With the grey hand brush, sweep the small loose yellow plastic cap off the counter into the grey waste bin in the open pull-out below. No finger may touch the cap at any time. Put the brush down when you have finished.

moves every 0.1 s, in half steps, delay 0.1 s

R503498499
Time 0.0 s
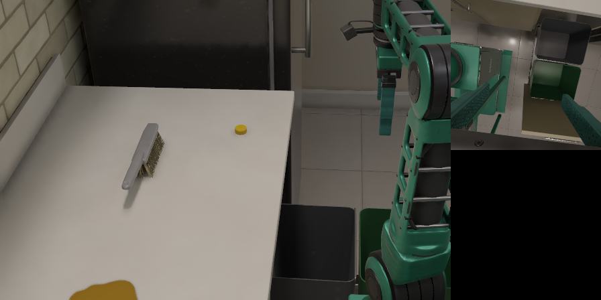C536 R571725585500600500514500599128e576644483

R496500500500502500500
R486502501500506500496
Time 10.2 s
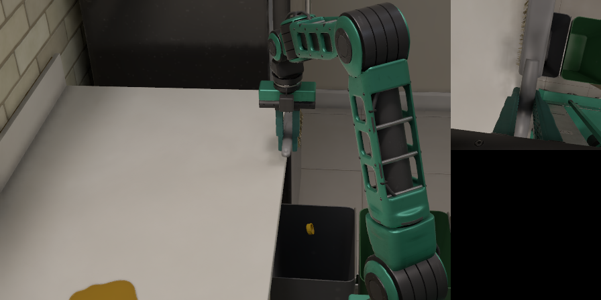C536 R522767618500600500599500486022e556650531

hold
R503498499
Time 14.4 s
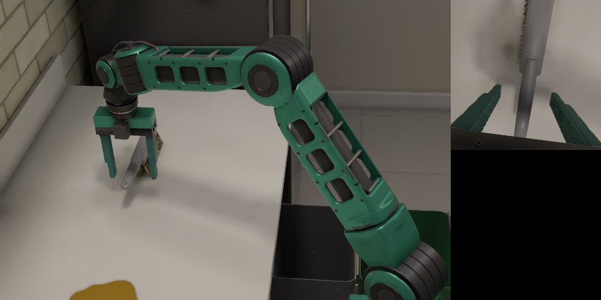C536 R430764595500600500599500486087e516667540

R522410487
R538406476500500500516
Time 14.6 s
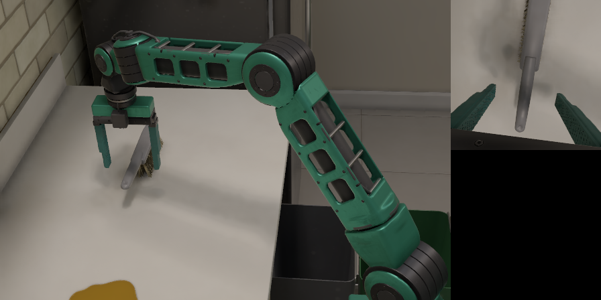C536 R431755594500600500599500486106e517666538

R547414468
R547428468500500500506
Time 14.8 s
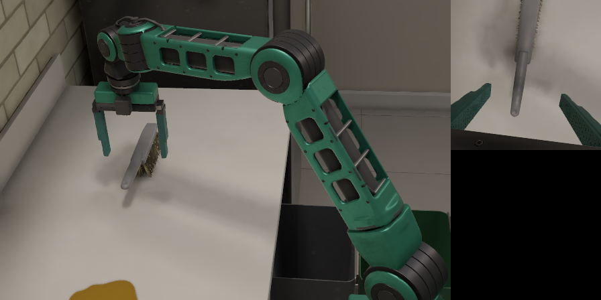C536 R435745591500600500599500486122e521663535

R537452478
R524470487
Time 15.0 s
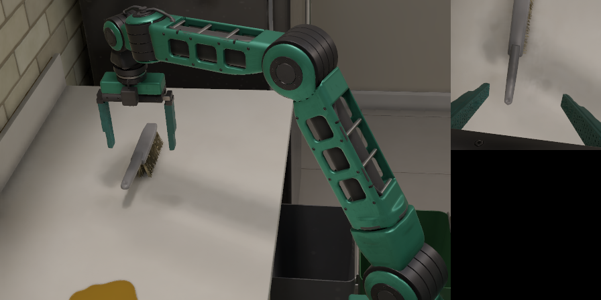C536 R439739588499600501599501486128e526659531

R513486494
hold
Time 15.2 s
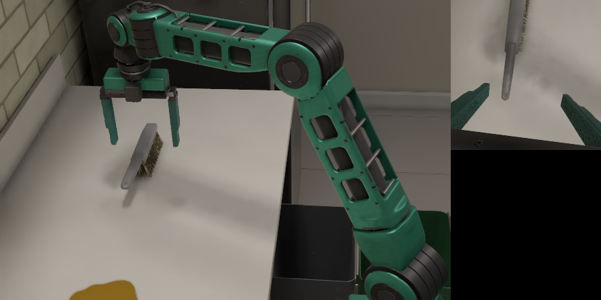C536 R441736587500600500599500486128e528657529

hold
hold
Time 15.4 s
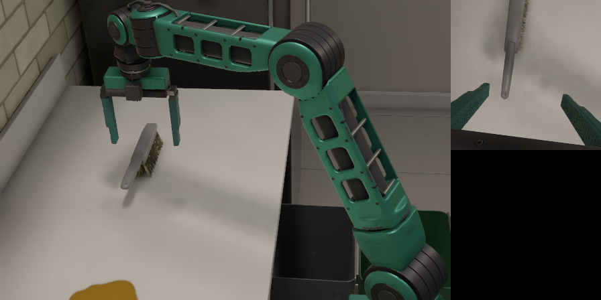C536 R441736587500600500599500486128e528657529

hold
hold
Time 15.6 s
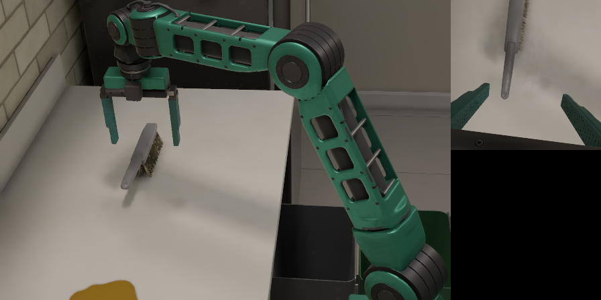C536 R441736587500600500599500486128e528657529

hold
hold
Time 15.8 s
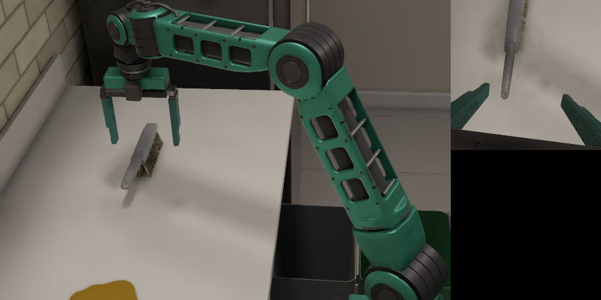C536 R441736587500600500599500486128e528657529

hold
hold
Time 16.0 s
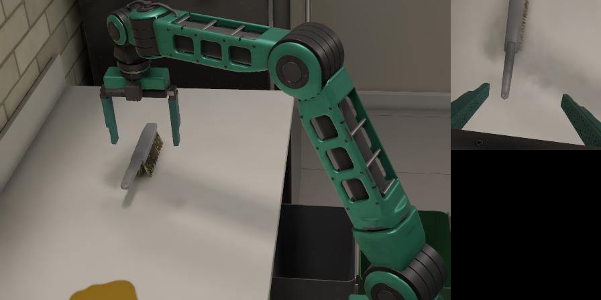C536 R441736587500600500599500486128e528657529

hold
hold
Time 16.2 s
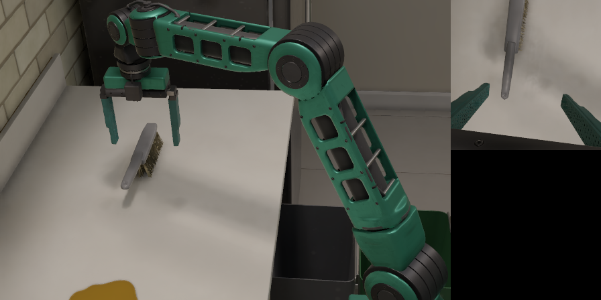C536 R441736587500600500599500486128e528657529

hold
hold
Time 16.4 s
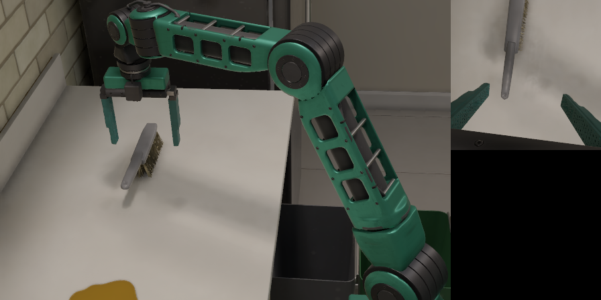C536 R441736587500600500599500486128e528657529

hold
hold
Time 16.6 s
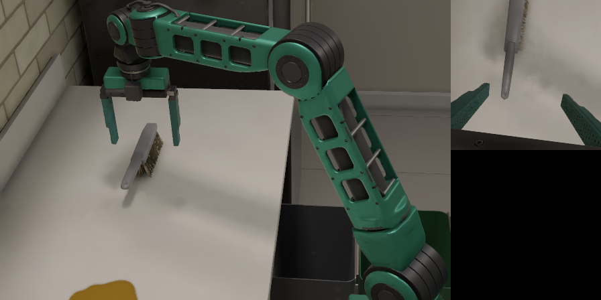C536 R441736587500600500599500486128e528657529

done
